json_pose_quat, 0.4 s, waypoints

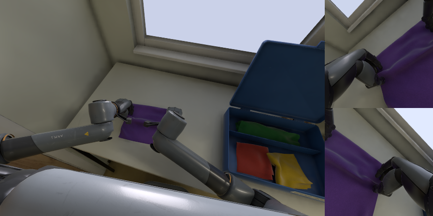R 426 28 817, 0 0 -100, 100 -4 0, 23, tips 17 25 124, 25 64 125, 6 64 124, -14 65 121. L 433 235 817, 0 0 -100, -100 4 0, 23, tips 16 -25 124, 25 -65 125, 6 -64 124, -14 -65 121. Base. Head 10 56. Camera 118 12 1399, 55 10 -83, 17 -99 0
{"right": {"position": [0.426, 0.028, 0.817], "rotation": [0.002, -0.720, -0.694, 0.000], "gripper": 0.023, "thumb": [0.017, 0.025, 0.124], "index": [0.025, 0.064, 0.125], "middle": [0.006, 0.064, 0.124], "ring": [-0.014, 0.065, 0.121]}, "left": {"position": [0.433, 0.235, 0.817], "rotation": [0.002, -0.692, 0.722, 0.000], "gripper": 0.023, "thumb": [0.016, -0.025, 0.124], "index": [0.025, -0.065, 0.125], "middle": [0.006, -0.064, 0.124], "ring": [-0.014, -0.065, 0.121]}, "base": [0.000, 0.000, 0.000], "head": [0.173, 0.978]}

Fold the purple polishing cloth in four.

{"right": {"position": [0.427, 0.028, 0.814], "rotation": [0.001, -0.720, -0.694, 0.002], "gripper": 0.008, "thumb": [0.017, 0.032, 0.124], "index": [0.025, 0.056, 0.125], "middle": [0.006, 0.056, 0.124], "ring": [-0.014, 0.057, 0.121]}, "left": {"position": [0.433, 0.236, 0.814], "rotation": [0.001, -0.693, 0.721, 0.001], "gripper": 0.007, "thumb": [0.017, -0.034, 0.124], "index": [0.024, -0.056, 0.125], "middle": [0.006, -0.056, 0.125], "ring": [-0.014, -0.057, 0.121]}}
